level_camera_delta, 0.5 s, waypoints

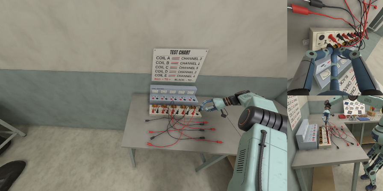R 465 581 511, -68 69 24, -65 -73 23, 4, tips 0 -16 146, 8 -1 142, -6 0 142. Base. Camera 691, 0 66 75, 100 0 0

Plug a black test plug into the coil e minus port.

R500518499500501501501t500502499i485497491m514496491 B500500500
